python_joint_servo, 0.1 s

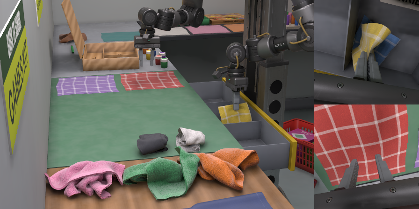R joints -5 15 -31 114 40 -103 -83, 340 -225 875, 4 -1 -100, 97 -23 4, 36. L joints -18 31 -59 112 34 -81 17, 150 218 788, 3 11 -99, -22 -97 -12, 3. Torso joints 933. Base. Camera 1101 1709 1437, -36 -87 -34, -92 39 -1
right.servo_j([-0.096, 0.263, -0.539, 1.988, 0.692, -1.790, -1.447])
right.gripper.move(0.036)
left.servo_j([-0.307, 0.534, -1.037, 1.961, 0.600, -1.416, 0.303])
left.gripper.move(0.003)
torso.move(0.933)
base.move(0.000, 0.000, 0.000)

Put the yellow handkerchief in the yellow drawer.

right.servo_j([-0.095, 0.262, -0.538, 1.988, 0.692, -1.790, -1.449])
left.servo_j([-0.166, 0.534, -1.271, 1.900, 0.684, -1.446, 0.414])
left.gripper.move(0.005)
